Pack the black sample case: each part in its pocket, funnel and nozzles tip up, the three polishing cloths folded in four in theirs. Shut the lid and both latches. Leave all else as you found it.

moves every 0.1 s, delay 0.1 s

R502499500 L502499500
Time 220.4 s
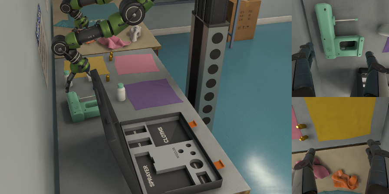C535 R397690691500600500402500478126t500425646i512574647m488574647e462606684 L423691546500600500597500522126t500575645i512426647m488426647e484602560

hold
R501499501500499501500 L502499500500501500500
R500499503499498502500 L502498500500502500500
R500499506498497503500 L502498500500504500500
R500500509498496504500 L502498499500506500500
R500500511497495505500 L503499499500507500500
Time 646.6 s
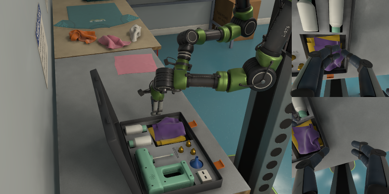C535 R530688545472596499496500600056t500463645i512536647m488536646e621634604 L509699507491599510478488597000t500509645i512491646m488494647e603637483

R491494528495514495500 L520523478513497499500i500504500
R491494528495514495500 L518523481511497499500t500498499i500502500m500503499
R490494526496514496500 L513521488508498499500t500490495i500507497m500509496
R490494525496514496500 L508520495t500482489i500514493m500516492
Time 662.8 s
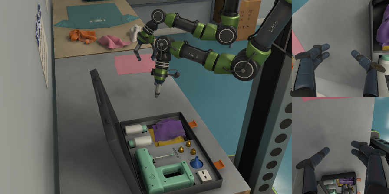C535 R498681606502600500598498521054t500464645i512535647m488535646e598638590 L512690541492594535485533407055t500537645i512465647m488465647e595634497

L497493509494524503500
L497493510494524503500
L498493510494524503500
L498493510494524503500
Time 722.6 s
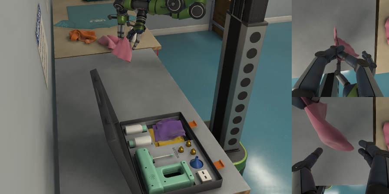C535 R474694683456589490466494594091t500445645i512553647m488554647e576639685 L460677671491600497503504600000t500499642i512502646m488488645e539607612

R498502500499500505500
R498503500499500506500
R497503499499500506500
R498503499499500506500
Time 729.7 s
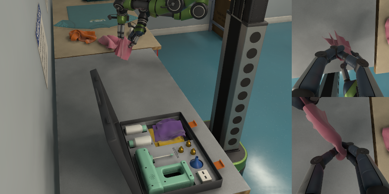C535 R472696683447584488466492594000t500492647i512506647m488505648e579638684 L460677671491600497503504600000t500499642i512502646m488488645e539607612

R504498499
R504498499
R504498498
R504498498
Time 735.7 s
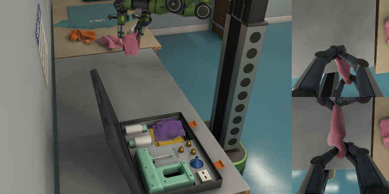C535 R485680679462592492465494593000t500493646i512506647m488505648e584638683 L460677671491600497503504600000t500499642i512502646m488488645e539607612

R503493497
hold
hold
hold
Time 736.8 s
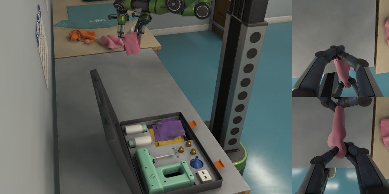C535 R485678678464593492464494593000t500493646i512506647m488505648e583638683 L460677671491600497503504600000t500499642i512502646m488488645e539607612

R500508499
R500509499500500499500
R499509499
R499509499500501500500
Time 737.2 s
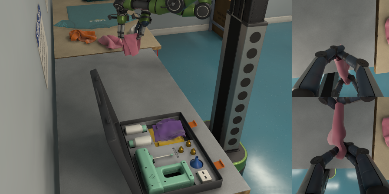C535 R485681678464593492464495593000t500493646i512506647m488505648e583638683 L460677671491600497503504600000t500499642i512502646m488488645e539607612

R500507499500501500500
R501506499
R501504499
R501503500
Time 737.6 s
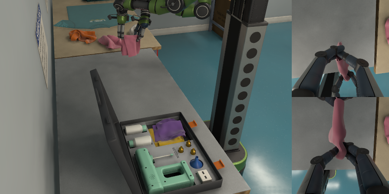C535 R484684678465593492465495594000t500493646i512506647m488505648e583638683 L460677671491600497503504600000t500499642i512502646m488488645e539607612

hold
hold
hold
R501499499
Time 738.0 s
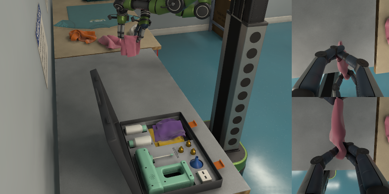C535 R484684678465593492465495594000t500493646i512506647m488505648e583638683 L460677671491600497503504600000t500499642i512502646m488488645e539607612

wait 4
R501499499
hold
hold
hold
B500502500
B500509500
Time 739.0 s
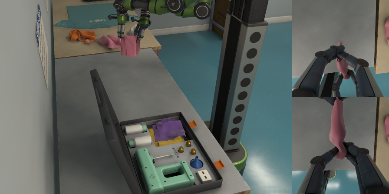C535 R484684678465593492465495594000t500493646i512506647m488505648e583638684 L460677671491600497503504600000t500499642i512502646m488488645e539607612

B500519500
R502498496 B500529500
B500539500
B500547500
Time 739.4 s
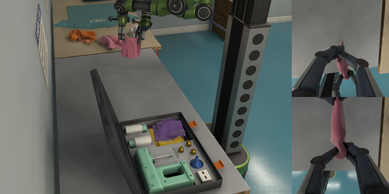C535 R486685669465593492465495594000t500493646i512506647m488505648e585638676 L462677662491600496503504600000t500499642i512502646m488488645e540607605

B500553500
B499558500
B499563500
B500566500
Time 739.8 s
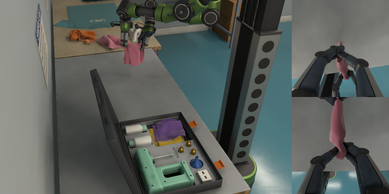C535 R492684644465593492465495594000t500493646i512506647m488505648e590638654 L468677638491600497503504600000t500499642i512502646m488488645e546607582

B500567500
B500566500
B500564500
B500561500
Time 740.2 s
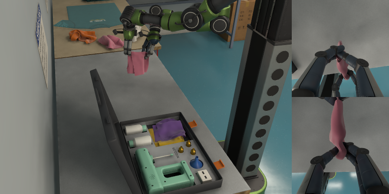C535 R499684615465593492465495594000t500493646i512506647m488505648e596638625 L474677609491600497503503600000t500499642i512502646m488488645e552607554

B499557500
B499550500
B500542500
B500534500
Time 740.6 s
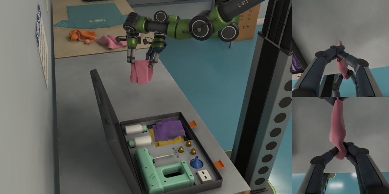C535 R504684592465593492465495594000t500493646i512506647m488505648e602638601 L480676585491600497503503600000t500499642i512502646m488488645e558607530

B500525500
B500515500
hold
hold
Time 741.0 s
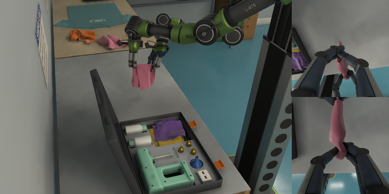C535 R506684582465593492465495594000t500493646i512506647m488505648e604638589 L482676576491600497503503600000t500499642i512502646m488488645e560607518

hold
hold
hold
hold
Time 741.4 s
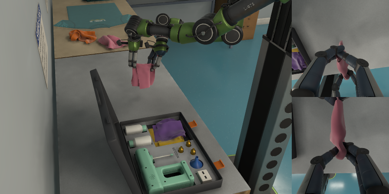C535 R506684584465593492465495594000t500493646i512506647m488505648e605638589 L481677578491600497503504600000t500499642i512502646m488488645e560607518

hold
hold
hold
R502499499 L502499499
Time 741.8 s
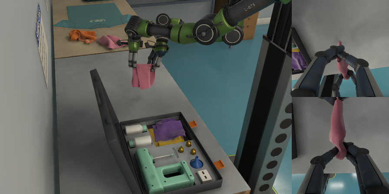C535 R506684583465593492465495594000t500493646i512506647m488505648e605638589 L482677577491600497503503600000t500499642i512502646m488488645e560607518

R503499495 L503499495
R505498490 L505499490
R507498485 L507498485
R509497479500501500500 L509498480500501500500
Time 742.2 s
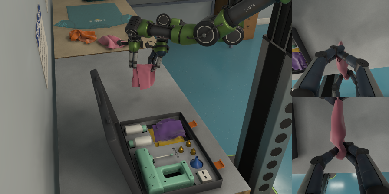C535 R507684582465593492465495594000t500493646i512506647m488505648e605638589 L482677575491600497503504600000t500499642i512502646m488488645e561608517

R510497475 L511498475
R512497470 L512498470500501500500
R513497467500501500500 L514498467500501500500
R515497464500501500500 L514497465500502500500
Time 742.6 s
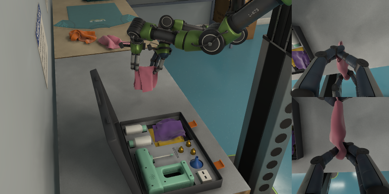C535 R510684574465593493466495594000t500493646i512506647m488505648e609638590 L485676568491600497504503600000t500499642i512502646m488488645e566614512

R515496463500502501500 L515498464
R515496462 L515498464
R515496463 L515498463500501500500
R515496463499501500500 L514498463
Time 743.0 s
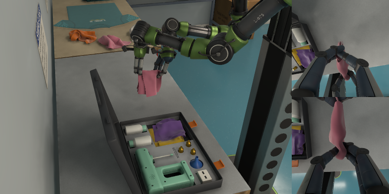C535 R514683562465593494468494595000t500493646i512506647m488505648e614637592 L490676557491600497506503600000t500499642i512502646m488488645e572621506

R515496463499501500500 L514498463500502500500
R515496462 L514498464
R514497462499501500500 L514498464
R514497462 L514498463
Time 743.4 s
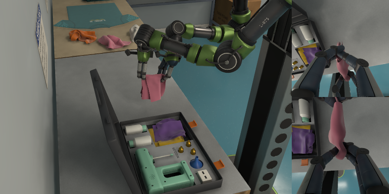C535 R519682551465593494469495595000t500493646i512506647m488505648e615637596 L494675545490600498507503600000t500499642i512502646m488488645e578627499

R514498463500501500500 L513499463499501499500
R513498462 L513500463
R513499462 L512500462
R512500462 L512500462
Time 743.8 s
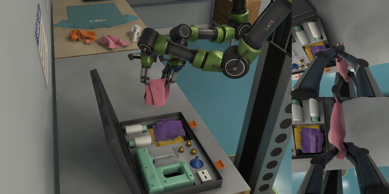C535 R523681539465593495470494595000t500493646i512506647m488505648e614637599 L498675533491600497508503600000t500499642i512502646m488488645e583630494

R512500462 L512500462500500500500
R512500462 L511500462
R512500462499500500500 L512500462
R511500462 L511500462
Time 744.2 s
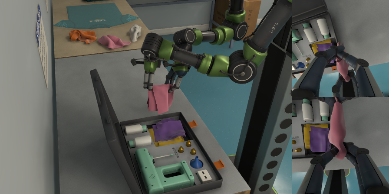C535 R526681527465593495470494595000t500493646i512506647m488505648e609637600 L502675521491600498508503600000t500499642i512502646m488488645e589632489

R512500462 L512501462
R512500462 L511500462
R512500462 L512501462
R512500462 L511500462
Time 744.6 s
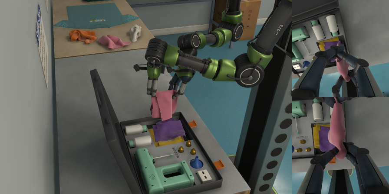C535 R530682515465593494470495595000t500493646i512506647m488505648e604638598 L505676509491600498508503600000t500499642i512502646m488488645e593634486

R511500462 L511501462
R512500462 L511500463
R512500463 L511500463
R511501464 L511501465
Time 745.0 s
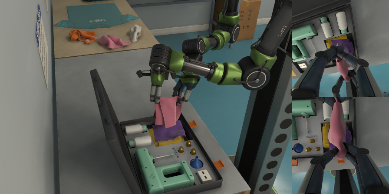C535 R533682502465593494470495595000t500493646i512506647m488505648e599638593 L508676497491600498508503600000t500499642i512502646m488488645e597635483

R510502466 L511502467
R509503470 L509504470
R508504473 L508505474
R507506479 L507507478
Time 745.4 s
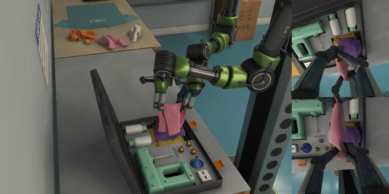C535 R536683492465593494470495595000t500493646i512506647m488505648e595638587 L512677487491600498508503600000t500499642i512502646m488488645e600636480

R506507483 L506507483
R505507488 L505507488
R504506492 L504506492
R502504495 L502505495
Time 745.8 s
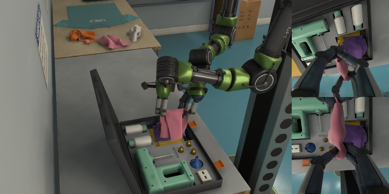C535 R538685486465593494470495595000t500493646i512506647m488505648e593638583 L513679481491600498508503600000t500499642i512502646m488488645e601636479

R502503497 L502503497
hold
L501500499
R501500500
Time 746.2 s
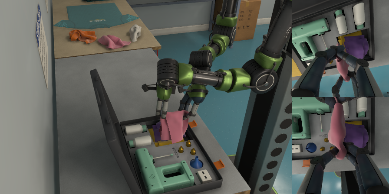C535 R538686485465593494470495595000t500493646i512506647m488505648e593638582 L514680480491600498508503600000t500499642i512502646m488488645e601636479

hold
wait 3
R501499502 L501499502
R501500503
hold
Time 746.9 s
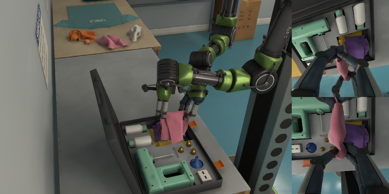C535 R538686485465593494470495595000t500493646i512506647m488505648e592638582 L514680480491600498508503600000t500499642i512502646m488488645e601636479

hold
hold
L500500501
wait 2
L501499501
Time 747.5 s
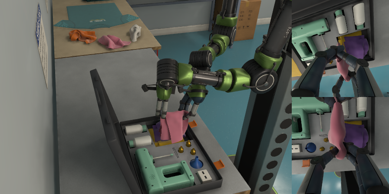C535 R538687485465593494470495595000t500493646i512506647m488505648e593638582 L514681480491600498508503600000t500499642i512502646m488488645e601636479

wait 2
R501500501 L501500501
R500502501 L501502501
R500505502 L500506502
R500508503 L500509503
R500512505 L500512505
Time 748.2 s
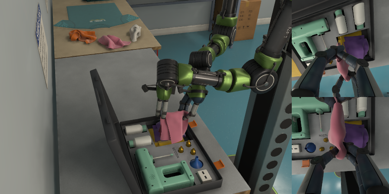C535 R538687485465593494470495595000t500493646i512506647m488505648e593638582 L514681480491600498508503600000t500499642i512502646m488488645e601636479

R500515505 L500515505
R500516506 L500517506499500500500
R499516507499500500500 L499517507
R499515508497500500500 L499516509498500500500
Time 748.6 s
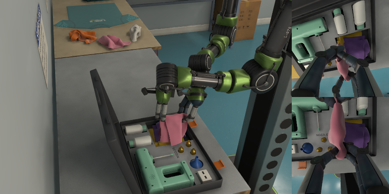C535 R538692487465593494470495595000t500493646i512506647m488505648e593638583 L513686481491600497508503600000t500499642i512502646m488488645e602636480

R498514509496500499500 L498515511496500500500
R498512510495500499500 L498514513495500499500
R498511511494500499500 L497514514494500499500
R498510512494500499500 L497514514494500498500
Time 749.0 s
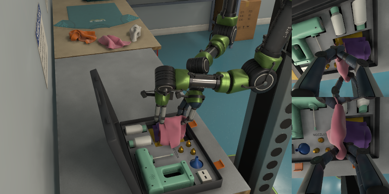C535 R537697489466593491470498595000t500493646i512506647m488505648e594638586 L512691484492599494508507599000t500499642i512502646m488488645e601636480

R498510512493500498500 L497513515494500498500
R498511512493500498500 L497513515493500498500
R498510511493500498500 L497513515493500499500
R498510511493500499500t500529482 L497513515493500499500
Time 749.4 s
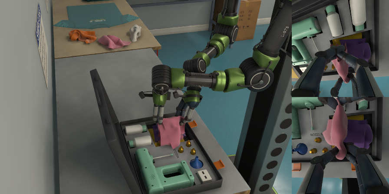C535 R536700493468593484470506595000t500493646i512506647m488505648e596639590 L511696488494599487509513599000t500499642i512502646m488488645e599636482

R498510512493500499500 L497512514494500499500
R498509512493500499500 L497512515494500499500
R497508513494500498500 L497512515494500499500
R497507513494500498500 L497512516494500499500
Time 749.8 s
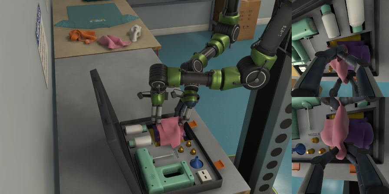C535 R535703496469592477470514594000t500493646i512506647m488505648e599638593 L510700493496598480509521597000t500499642i512502646m488488645e597635484

R497507513494500498500 L497511516494500498500
R498507514494500499500 L496511516494500499500
R498506514494500499500 L496510517494500499500
R498506514494500499500 L496510517495500499500
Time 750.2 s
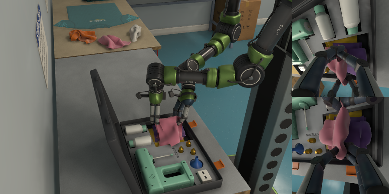C535 R534706500471591471471521593000t500493646i512506647m488505648e601638595 L509704498498596473509527596000t500499642i512502646m488488645e593634486

R497505514495500499500 L496510517495500499500
R497506514495500499500 L497511516495500499500
R497505514495500499500 L497510516495500499500
R498505513495500499500 L497509514495500499500
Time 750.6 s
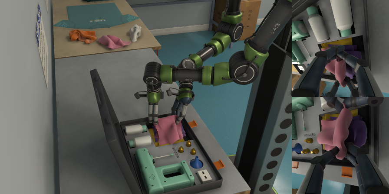C535 R533708504473590465471527592000t500493646i512506647m488505648e603638597 L507707503499594467510533594000t500499642i512502646m488488645e589633489

R498504511495500499500 L497507512496500499500
R499503507 L498505510497500499500
R499502505 L499504506
L500502504
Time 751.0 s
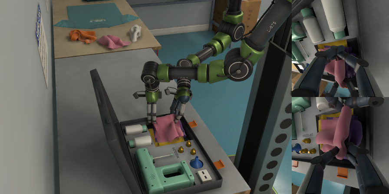C535 R532709508474588461471532590000t500493646i512506647m488505648e605638597 L506710507501593463510537592000t500499642i512502646m488488645e585631492

hold
hold
hold
Rm500477487 L501500500499500500500t500482489i500517490
Rt500519488i500486492m500485491 Lt500491494i500508494m500507497
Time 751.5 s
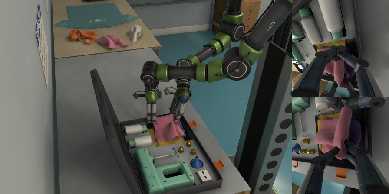C535 R531710508474588460471532590000t500493646i512506647m488505648e605638597 L506711508501592462510538592000t500499642i512502646m488488645e584631492

Rt500500496i500503497m500502497 Lt500509500i500491499m500498500
Rt500487499i500514499m500514499 Lt500521503i500483501m500492502
Rt500484500i500515500m500516500 Lt500523504i500480502m500490503
Ri500513501m500514501 Li500483503m500492502
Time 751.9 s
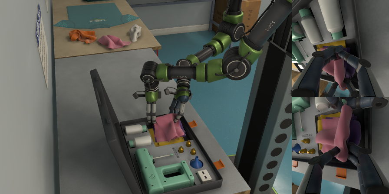C535 R531710508474588460471532590002t500490644i512510646m488509646e605638597 L506711508501592461510538592000t500506642i512496644m488486645e584630492

R501499500t500494501i500506501m500506501 Lt500507501i500491501m500497501
Rm500502500 Li500496500
hold
Rt500501500i500499500
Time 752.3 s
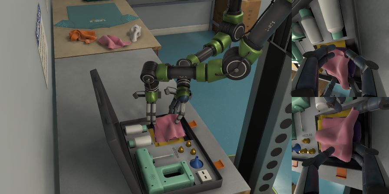C535 R531710508474588460471532590027t500477646i512522647m488521647e605638597 L506711508501592461510539592026t500522645i512479647m488479647e584630492

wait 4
L501499499
R501500499
hold
hold
hold
R501499501 L501499500
R500498503 L501498501
R500497505 L500497502
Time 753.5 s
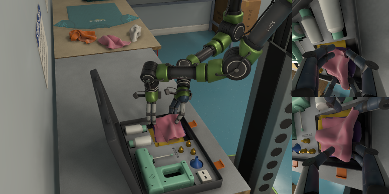C535 R532710508474588460471532590026t500478646i512521647m488521647e605638597 L506711508501592461510539592026t500522645i512479647m488479647e584630492

R499496507 L500495503
R499496508 L500494503
R499496508 L500494503
R499496509 L500494503
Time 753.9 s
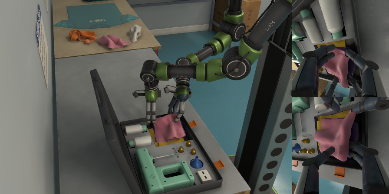C535 R531709511474588460471532590026t500478646i512521647m488521647e606638597 L505709508501592461510539592026t500522645i512479647m488479647e584630493

R499495509 L500494504
R499493508 L500492503
R498491507 L500491503
R499489506 L500489502
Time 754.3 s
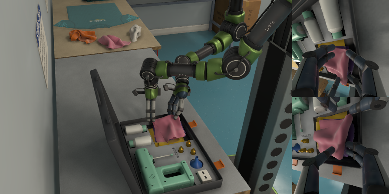C535 R530707513474588460471532590026t500478646i512521647m488521647e608638598 L505708510501592461510539592026t500522645i512479647m488479647e584630493

R499488505 L501488502
R500485504 L501486502
R500484503 L501484501
R501481501 L501482500
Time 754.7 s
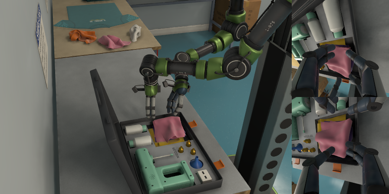C535 R530703515474588460471532590026t500478646i512521647m488521647e609637598 L505704510501592461510538592026t500522645i512479647m488479647e585631493

R501479500 L501480499
R501477498 L501479499
R501478498 L501479499
R501481498 L501482499
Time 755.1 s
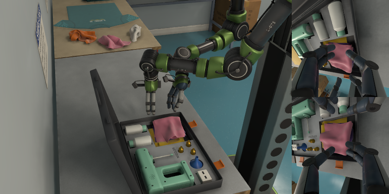C535 R530697515474588460471532590026t500478646i512521647m488521647e610637599 L505698510501592461510538592026t500522645i512479647m488479647e585631493

R502486498 L501486499
R502491499 L501491499
hold
hold
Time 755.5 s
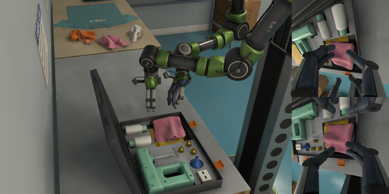C535 R530692515474588460471532590026t500478646i512521647m488521647e611637600 L505694510501592461510538592026t500522645i512479647m488479647e586631492

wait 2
R501499501
R501498503
R501496507
R500495510
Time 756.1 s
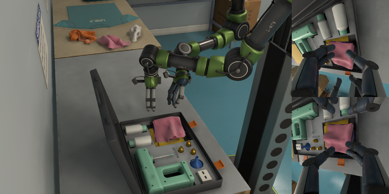C535 R530692515474588460471532590026t500478646i512521647m488521647e611637600 L505693510501592461510539592026t500522645i512479647m488479647e586631492

R500493515
R501492518
R501490522 L504500497
R501489525 L506501493
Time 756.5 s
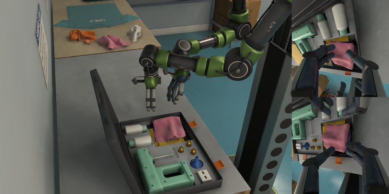C535 R530690520474588460471532590026t500478646i512521647m488521647e614637600 L505693510501592461510539592026t500522645i512479647m488479647e586631492

R501488526500500500500 L510502487
R500487526 L513503482
R497486524500499501500 L516504479
R495486522500498502500 L516504478
